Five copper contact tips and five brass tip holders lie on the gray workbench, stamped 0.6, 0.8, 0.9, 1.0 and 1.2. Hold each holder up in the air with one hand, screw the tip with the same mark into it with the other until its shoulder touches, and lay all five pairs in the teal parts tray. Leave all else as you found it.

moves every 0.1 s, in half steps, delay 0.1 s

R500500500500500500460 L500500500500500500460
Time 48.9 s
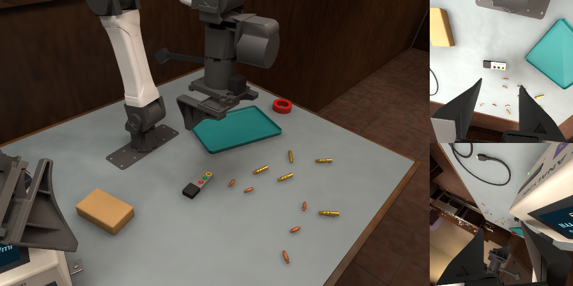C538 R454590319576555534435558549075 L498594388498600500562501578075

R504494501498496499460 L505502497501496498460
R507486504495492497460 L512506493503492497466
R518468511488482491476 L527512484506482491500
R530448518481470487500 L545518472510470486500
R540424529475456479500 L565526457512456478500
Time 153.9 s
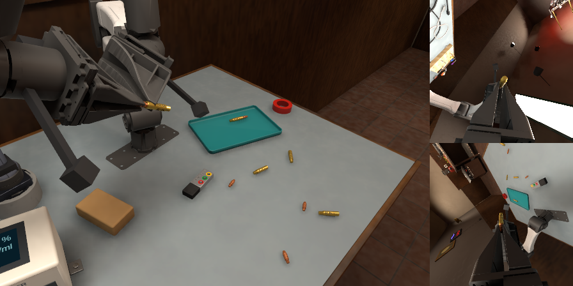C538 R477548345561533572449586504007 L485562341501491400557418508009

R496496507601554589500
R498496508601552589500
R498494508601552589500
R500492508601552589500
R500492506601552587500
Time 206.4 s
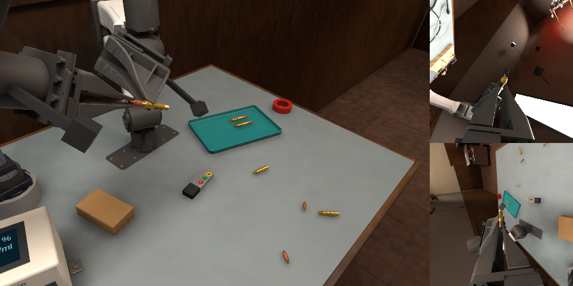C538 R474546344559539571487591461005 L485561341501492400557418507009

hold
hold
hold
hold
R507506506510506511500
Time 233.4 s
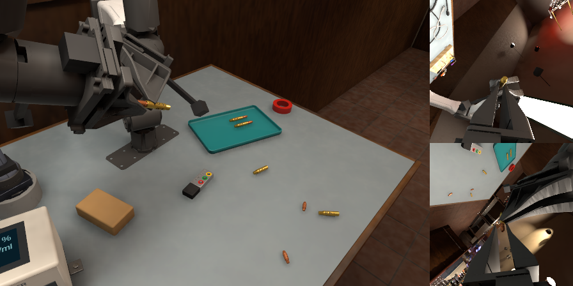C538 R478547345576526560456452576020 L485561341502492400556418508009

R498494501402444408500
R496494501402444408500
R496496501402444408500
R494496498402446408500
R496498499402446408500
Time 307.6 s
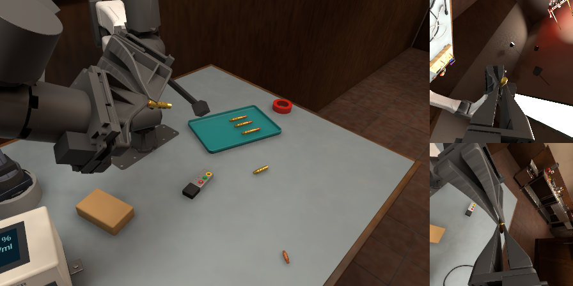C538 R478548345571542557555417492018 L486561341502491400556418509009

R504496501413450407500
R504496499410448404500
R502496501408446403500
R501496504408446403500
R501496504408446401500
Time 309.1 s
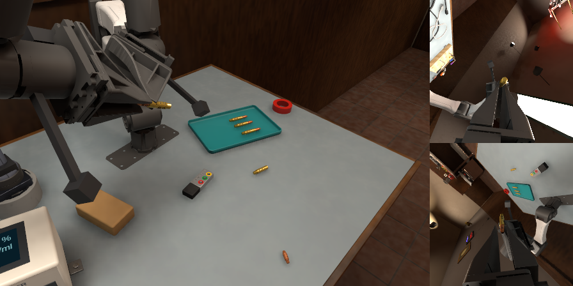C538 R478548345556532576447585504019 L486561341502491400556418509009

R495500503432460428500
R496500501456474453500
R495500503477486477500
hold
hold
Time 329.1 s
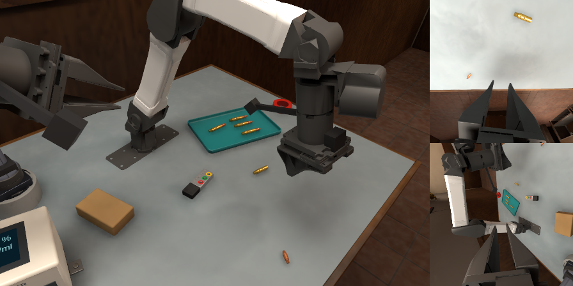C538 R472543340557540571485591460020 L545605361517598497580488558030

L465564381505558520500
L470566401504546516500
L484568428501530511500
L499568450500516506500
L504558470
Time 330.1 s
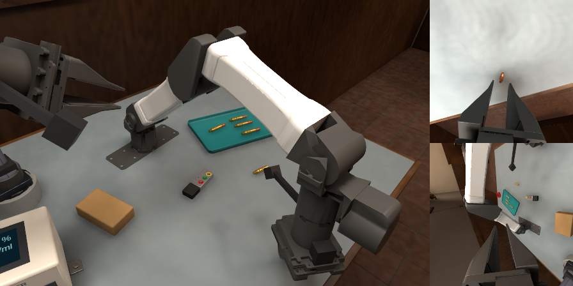C538 R472543340557540571485591460020 L541626333502600497598499519030

hold
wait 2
L497520497
L495530497
L495530497
L495526497
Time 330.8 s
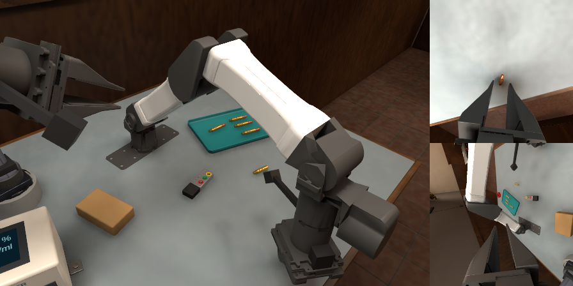C538 R472543340557540571485591460020 L541629332502600497598499519030

hold
hold
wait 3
L496510499501498502470
hold
hold
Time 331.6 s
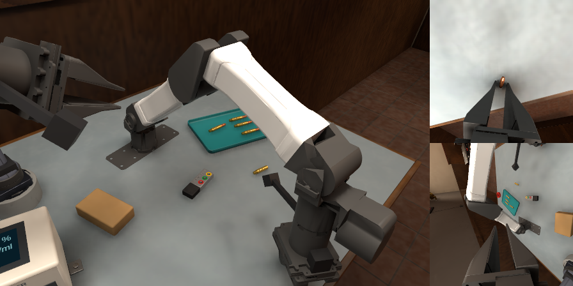C538 R472543340557540571485591460020 L541630332501600497598499520010

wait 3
L499506498
L498496499
L497474503
L495450505500498500500
L485426509496486499500
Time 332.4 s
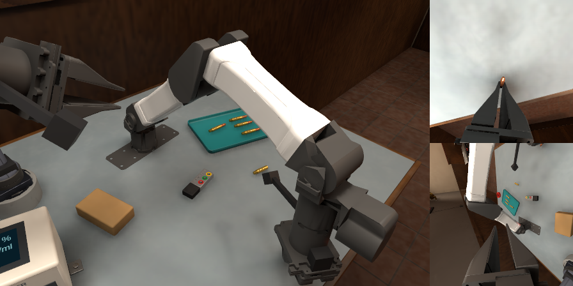C538 R472543340557540571485591460020 L541628333501600498598500520007

L474410512492470498500
L462400513485452500500
L453398514483436502500
L443402518480424505500
L439412521481420509500
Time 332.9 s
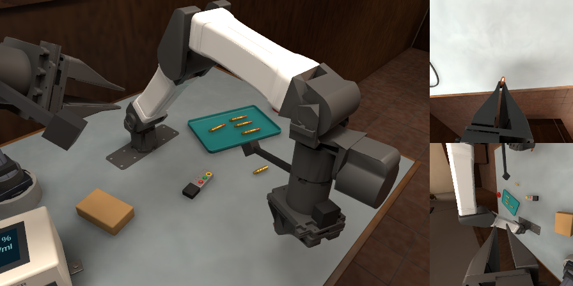C538 R472543340557540571485591460020 L534610335502599490588503548007

L436416524480418513500
L436418524479418515500
L436416522479420517500
L434418522478420519500
L432422521480420522500
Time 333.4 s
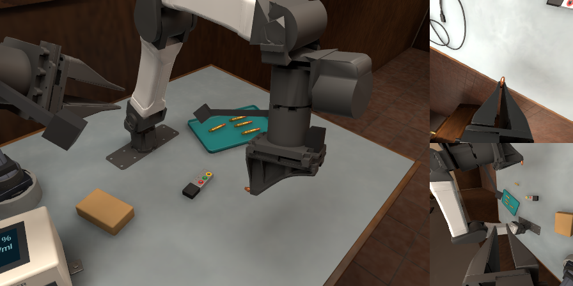C538 R472543340557540571485591460020 L521592339504597476544520588007

L431428525479420523500
L433432528479422525500
L435436528478422529500
L437442527477424531500
L437448527477424533500
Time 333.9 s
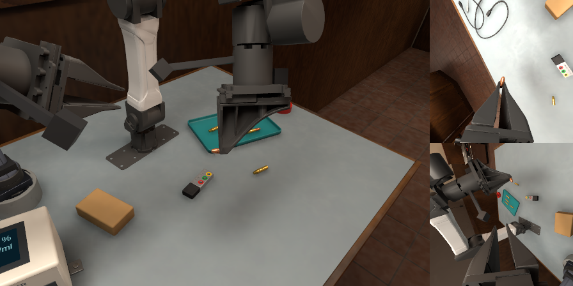C538 R472543340557540571485591460020 L508577344506592462484539591007

L437454529477426533500
L439456527476426535500
L439458519479432534500
L439458503482446528500
R499500498498502499507 L441462487486462521500
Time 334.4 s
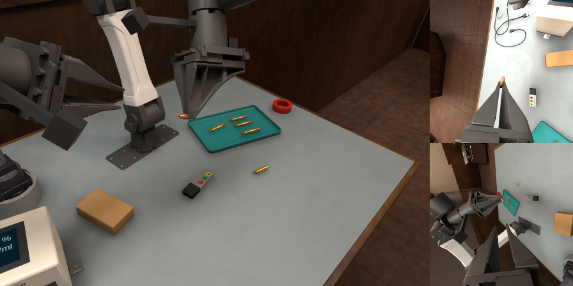C538 R472543340557541571485591460020 L495567348508586450432541560007

R499504502 L446466476
R503508505 L457474474
R504510509 L467476477498496499500
R504508509 L477480484499498498500
L488488491
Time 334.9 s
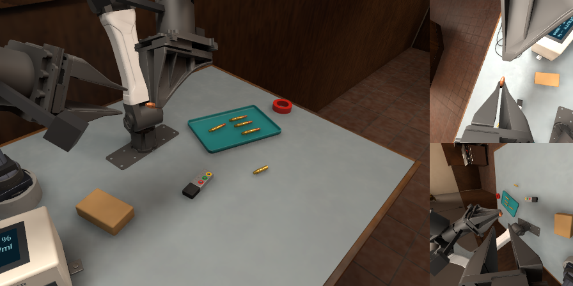C538 R473544341558541570485590460027 L485561344508584447422539550007

R503504503500500500500
hold
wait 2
R512514509
R521522516500500500500
R524524519
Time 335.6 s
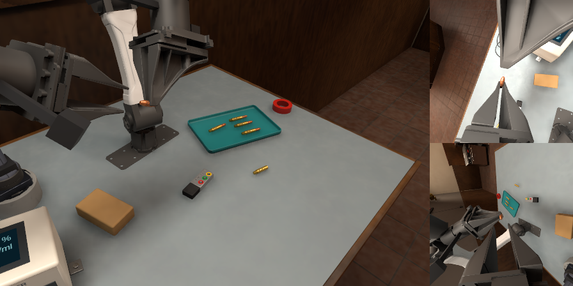C538 R473544342558540571486591460027 L484560343509584447422539549007

R523522516
R521518516
R519516515
R513514512
R510512509
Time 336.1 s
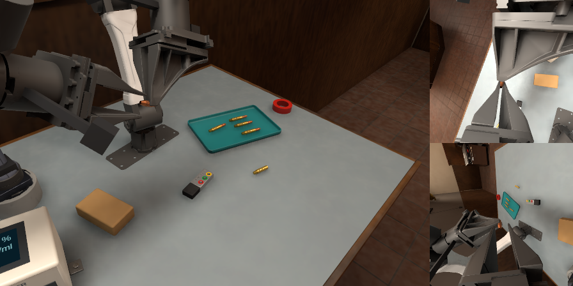C538 R478548345558540571486591460027 L484560343509584447422539549007

hold
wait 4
R501496502502500501500
R501490504502500499500
R500490508
R501492504
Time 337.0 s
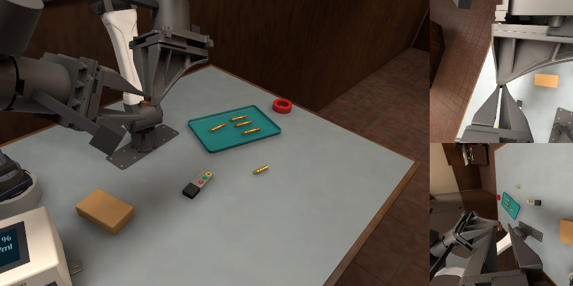C538 R479548346558540571486591460027 L484560343509584447422539549007

hold
hold
hold
R499492502
R498490501
R498492501
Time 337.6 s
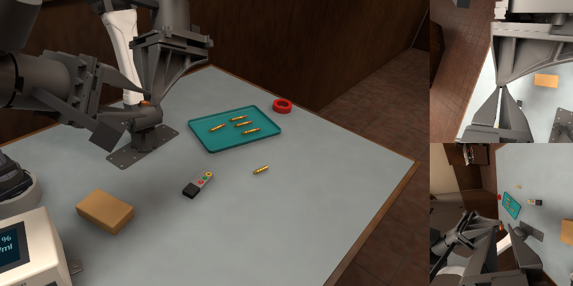C538 R479547346558539571487591461027 L484560343509584447422539549007

hold
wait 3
R498494501500500500474
hold
hold
hold
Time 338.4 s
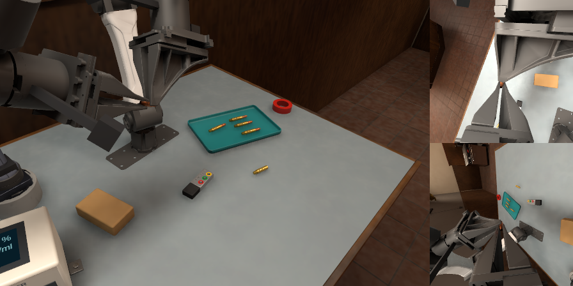C538 R478547346558540571486591460007 L484560343509584447422540549007

hold
R499492504
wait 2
L501498498500500500520
hold
L498498499
hold
L503502503
L510506509
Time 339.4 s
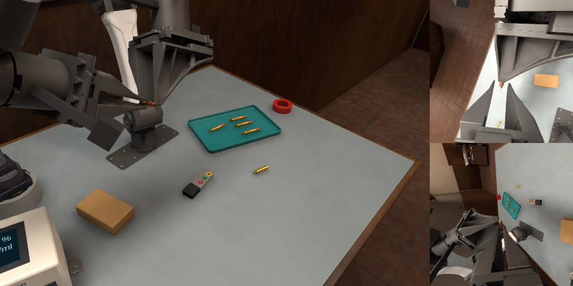C538 R478547346558540571486591460007 L484560343509584447422539549027

R496490499 L519514515502500501504
R491488494 L531524523
R481482487500500500500 L543536526506498493500
R470474473500500500500 L557550525514498485500
R466474466 L572568525523500477500
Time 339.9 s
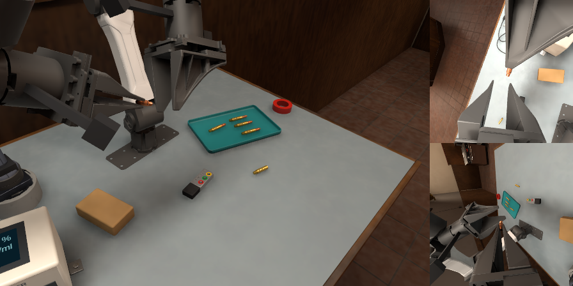C538 R477546345558540571485591460006 L491565347511585449423540549031

R471476470500500500500 L589586530533500469500
R478484480 L601602541540502465500
L602608554547502465500
L596606567552502466500
L592604576556502469500
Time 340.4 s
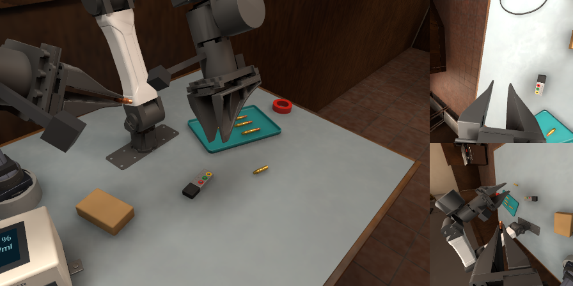C538 R472544340558541570484590460006 L510584355532591473433542561031

L587602587559502472500
L582600598562504477500
L572596612565504482500
L560588624568504485500
L548582622567502489500
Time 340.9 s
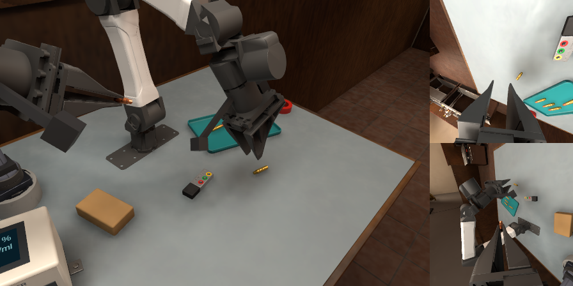C538 R472544340558541570484590460006 L528605375549586513441522577031

L539574612560502493500
L534570583546502498500
R497494497 L530568551529500499500
L525562523516500500500
L516550510
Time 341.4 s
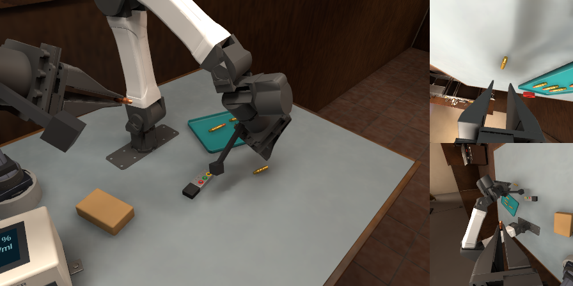C538 R472543340558541570484590460006 L536620393553574541442497581031

L507536504
L504528501
L501520502
hold
hold
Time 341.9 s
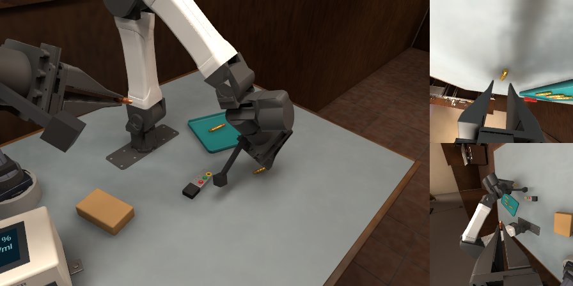C538 R472544340558541570484590460006 L538627393553574542442495581031

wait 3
L501514504
L501522504
L501524504
L501518504
L501512502500500500500
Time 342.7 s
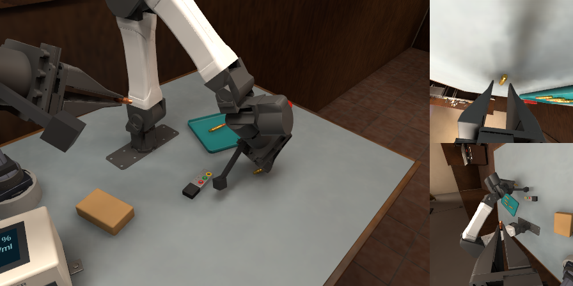C538 R472544340558541570484590460006 L538629393553574542442495581031

L501506502
hold
hold
hold
L499506502500500500470
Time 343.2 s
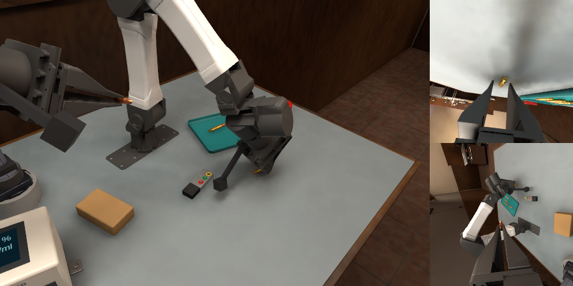C538 R472544340558541570484590460006 L538630394553574542442495581031

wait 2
L498506499499500502500
hold
L499504502
L499498502
L498486499
L494468498
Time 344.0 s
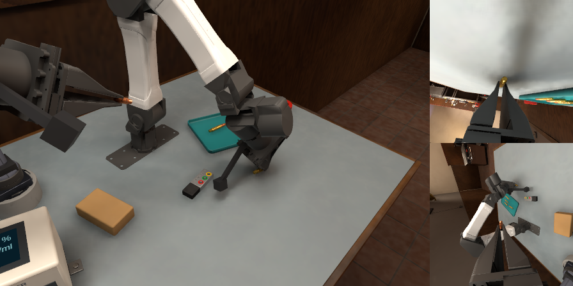C538 R472543340558541570484590460006 L538630394553574542442495581009

L493442494496504499500
L491432479492516498500
L486436457486536498500
L481448437484554500500
L478454426482568497500
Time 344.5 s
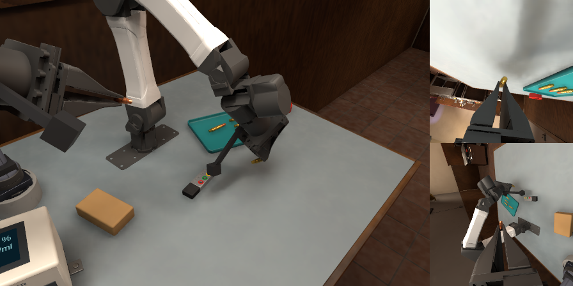C538 R472543340558541570484590460006 L536619389558575532453499588009

L475460421485576494500
L471460420486580490500
L471456422488580484500
L470452426489578479500
L467450429491578471500
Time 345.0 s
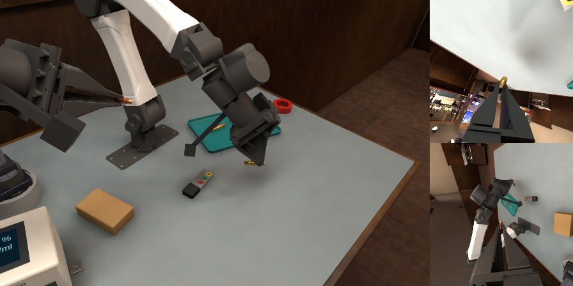C538 R472543340558541570484590460006 L531610373568572487508510599009

L466448433492576467500
L465444437493574463500
L464442441494572459500
L461438444493570455500
L457436449494568451500
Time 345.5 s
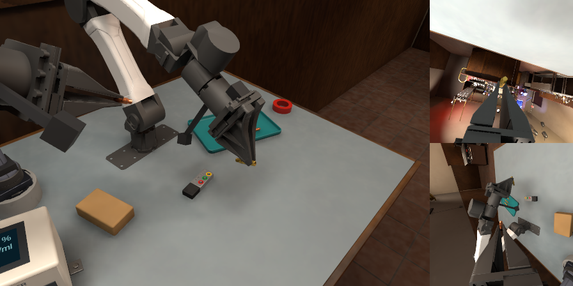C538 R472543340558541570484590460006 L524599359565553445562505578009

L456434453493564447500
L452430456494562445500
L446430461493560440500
L441430464491558440500
L438432469490554437500
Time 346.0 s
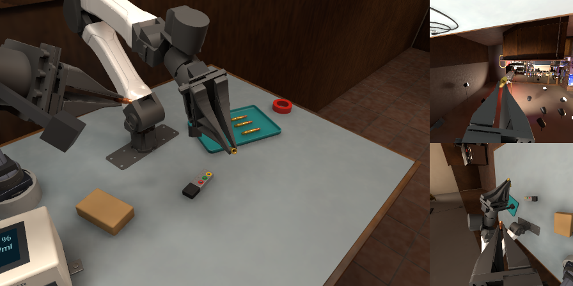C538 R472543340558541570484590460006 L513585349548526416587476542009

L433432472488552435500
L429434479487548432500
L427436485485546432500
R498496499 L428440489484542436500
R501498504499498498500 L434446493484536442500
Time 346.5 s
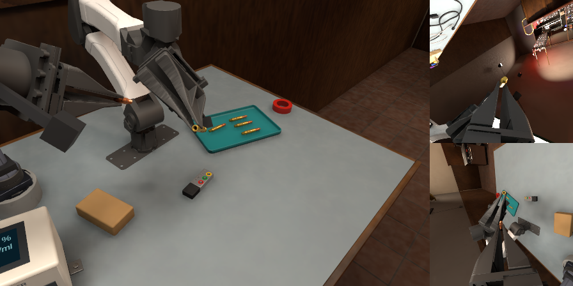C538 R472544340558541571485590460006 L499571344520501402577438515009

R506500508499498498500 L440454492486528451500
R509504513499498498500 L447460490489518462500
R512506518499496498500 L456466486492512475500
R512506518 L465472483495506486500
R511504513 L477478486498502493500
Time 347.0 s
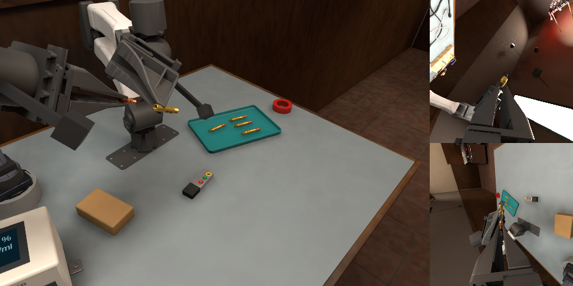C538 R473545342557541571486590459006 L487563342501491400558419508009

L488482491
hold
hold
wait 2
R505494503
R509494504
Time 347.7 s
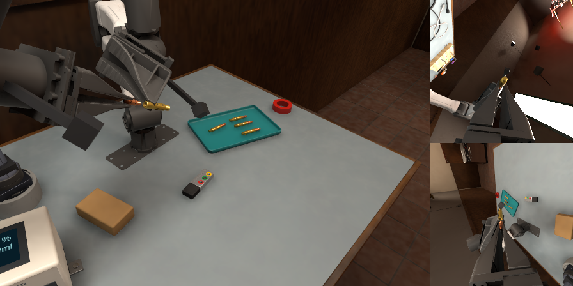C538 R474546343557541571486590459006 L485561341500491400557418508009

R511494507
hold
R505496503
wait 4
R503500503
R503506505
R506510508
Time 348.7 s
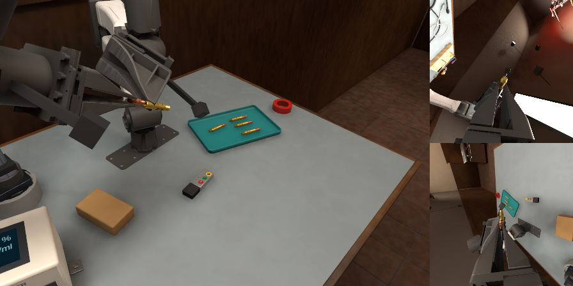C538 R475545343557541571486590459006 L485561341500491400557418508009

R508514508499500502500
R509512506
R507508506
hold
hold
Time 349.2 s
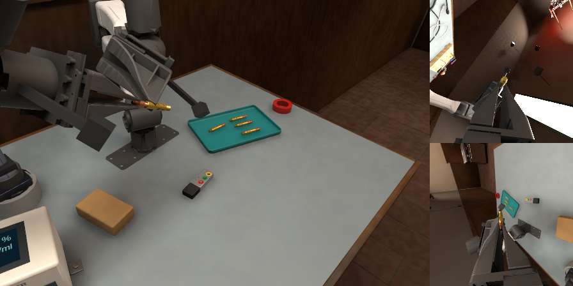C538 R476547344557541571486590459006 L485561341501491400557418508009

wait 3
R507508506510506511500
R508508508523514523500
R506510508548528546500
R506508508571540568500
R506508510588548583500
R504506509592550589500
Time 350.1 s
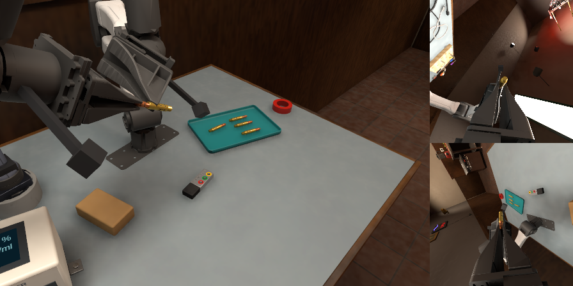C538 R477547345558537573461591485006 L486562341502491400557418508009

R503506511594550589500
R503504513594550589500
R502504515595550587500
R503504513595550587500
R503502513597550588500
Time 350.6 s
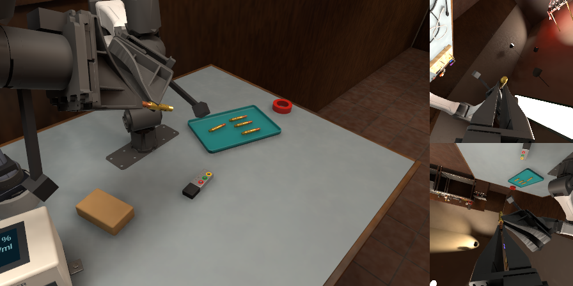C538 R477547345567527569426535558006 L486562341503491400557418509009

R503502511595548587500
R503502511597550588500
R503500511595550585500
R504500509595550585500
R504500507595550585500
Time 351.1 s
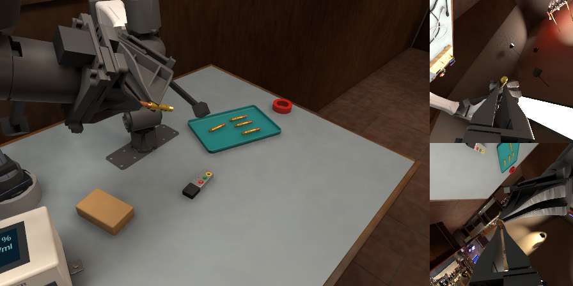C538 R477547345576527558464443574006 L486562341503491400557418509009

R504500507595550585500
R502500507595550585500
R503502505595550585500
R501502502594550583500
R499502504575540567500
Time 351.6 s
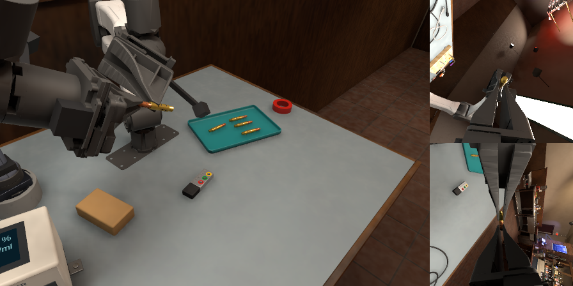C538 R477547344577539551536408516006 L486562341503491400557418509009

R499502502552528547500
R499502502528516526500
hold
hold
R499502502
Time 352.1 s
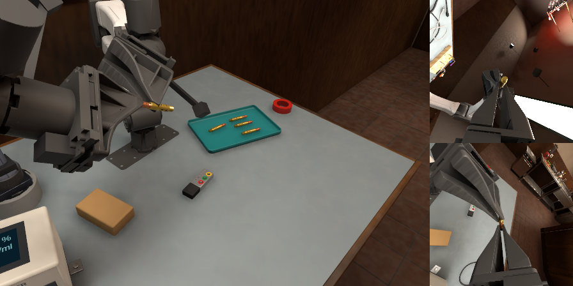C538 R477547344573545551563427474006 L486562341503491400557418509009

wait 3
R501502504480488480513
R501502504459476460500
R500502508432460437500
R500504508415452422500
R502502507407446413500
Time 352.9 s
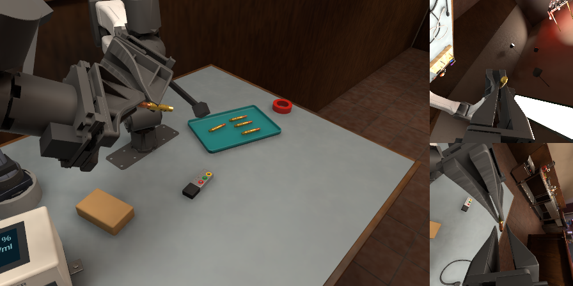C538 R477547345576541551549413497019 L486562341502491400557418508009

R506500502404446409500
R503496503404444409500
R503496503403444406500
R501496504403444406500
R501498504403444406500
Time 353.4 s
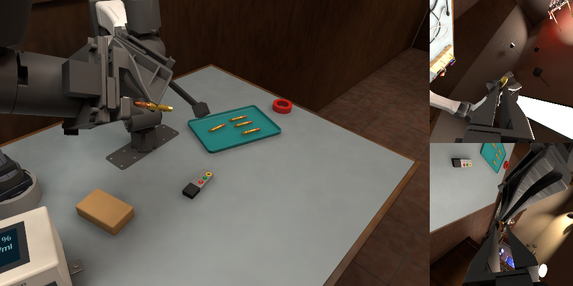C538 R477548345577528558477428566019 L486562341502491400557418508009

R501498502404446409500
R500496500405446407500
R498492499403446406500
R496492501405446407500
R496496501402444408500
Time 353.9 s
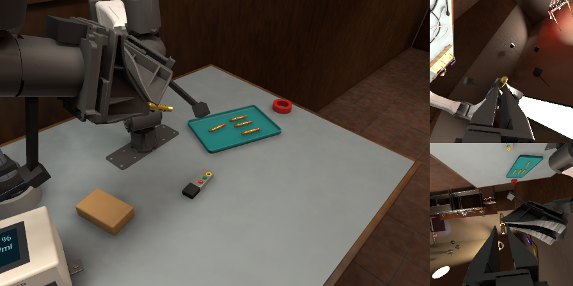C538 R478548345568525569427518566019 L486562341502491400557418508009

R498500501402446408500
R498504499402446408500
R496504501406446411500
R496502501413452421500
R495500503429460434500
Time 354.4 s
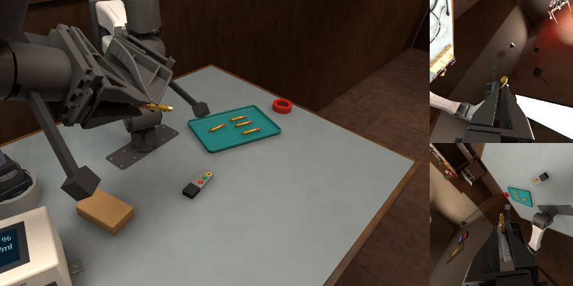C538 R478548345559534573454589496019 L486562341502491400557418508009

R496500501454474457500
R495502503477486479500
hold
hold
hold
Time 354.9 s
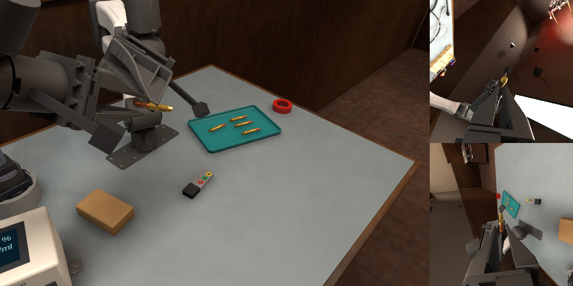C538 R478548345557540572487591460019 L486562341502491400557418508009

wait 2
R496500499520512518487
R496500499543524540500
R498500499568538563500
R496500501585546578497
R498498501593552587500
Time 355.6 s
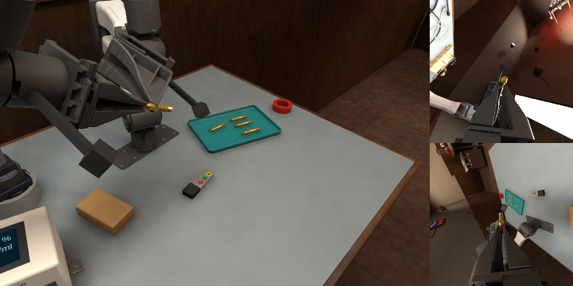C538 R478548345558536573466592482007 L486562341502492400557418508009

R496498507598552590500
R496496507600552591500
R497496510601552589500
R497494510601552589500
R497494510601552589500
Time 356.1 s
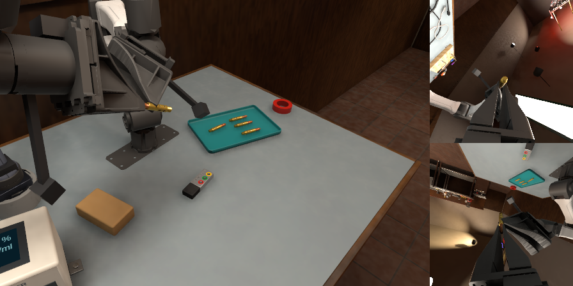C538 R478548345568525569427538557007 L486562341502492400557418508009

R499494510601550589500
R500492508601550589500
R502492509599550586500
R502492509599552586500
R502492507599552586500
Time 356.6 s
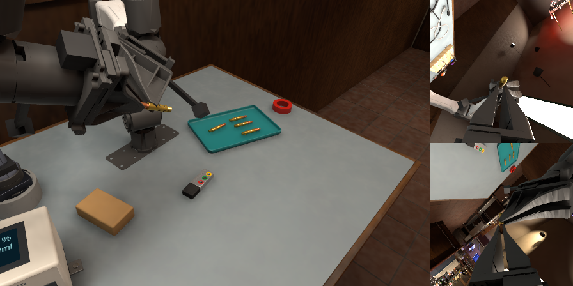C538 R477548345577526558464443574007 L486562341502492400557418508009

R503494505601552587500
R503494505601552589500
R505496505599552586500
R503498503589546577500
R504498499569538560500
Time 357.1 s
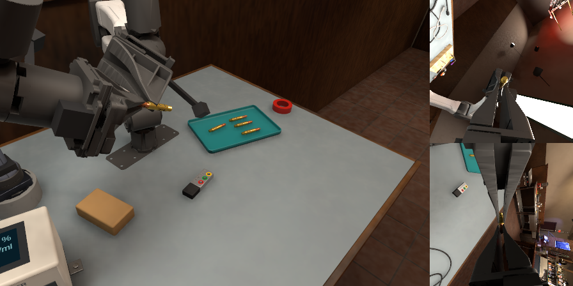C538 R477547346578539549538409513007 L486562341502491400557418508009

R501500502525512521500
R502500501480490480512
R499500504442468445500
R498500501420456425500
R497502503407448415500
